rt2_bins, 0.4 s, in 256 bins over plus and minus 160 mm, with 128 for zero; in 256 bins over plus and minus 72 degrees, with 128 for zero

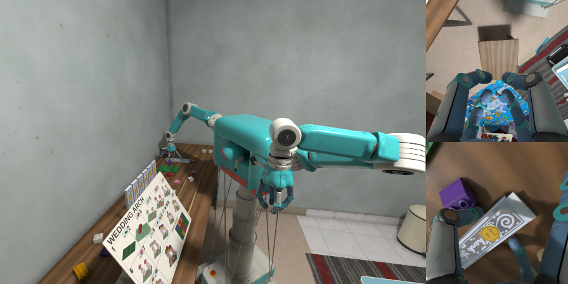R 190 -745 16, 1 0 -100, -60 -80 0, 54, tips 0 -33 123, 95 0 110, 0 34 123, -93 0 112. L 285 411 359, 0 0 -100, -62 -79 0, 23, tips 0 18 123, 18 0 123, 0 -18 123, -18 0 123. Base. Camera 680 721 710, -49 -80 -33, -86 51 3

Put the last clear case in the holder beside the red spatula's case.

0 142 118 135 128 128 128 147 128 128 128 128 128 128 128 128 128 128 128 128 128 128 128 128 128 128 208 128 128 128 128 128 128 128 128 128 128 128 128 128 128 128
